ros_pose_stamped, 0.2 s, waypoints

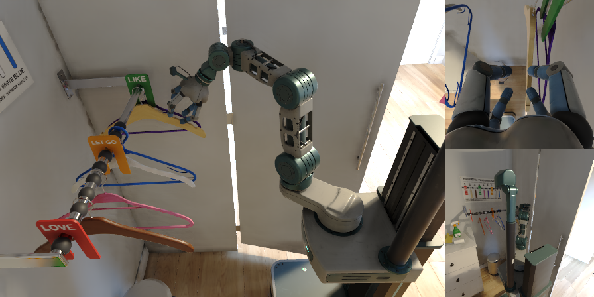R 601 -274 1194, 64 1 -77, -54 -72 -45, 49, tips 0 -34 157, 34 0 158, 0 34 157, -34 0 157. Base. Camera 370 631 1767, 7 -77 -64, -100 -3 -8
pose: {position: {x: 0.6011, y: -0.2744, z: 1.1940}, orientation: {x: -0.872, y: 0.354, z: -0.312, w: 0.130}}
gripper: {position: 0.0492}
thumb: {thumb_x: 0.0000, thumb_y: -0.0343, thumb_z: 0.1572}
index: {index_x: 0.0343, index_y: 0.0000, index_z: 0.1576}
middle: {middle_x: 0.0000, middle_y: 0.0340, middle_z: 0.1575}
ring: {ring_x: -0.0344, ring_y: 0.0000, ring_z: 0.1573}
base: {forward: 0.0000, left: 0.0000, turn_left: 0.000}

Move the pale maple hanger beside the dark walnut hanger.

pose: {position: {x: 0.6014, y: -0.2978, z: 1.1925}, orientation: {x: -0.869, y: 0.358, z: -0.315, w: 0.132}}
gripper: {position: 0.0497}
index: {index_x: 0.0345, index_y: 0.0000, index_z: 0.1577}
middle: {middle_x: 0.0000, middle_y: 0.0340, middle_z: 0.1578}
ring: {ring_x: -0.0346, ring_y: 0.0000, ring_z: 0.1575}
base: {forward: 0.0002, left: 0.0000, turn_left: 0.000}
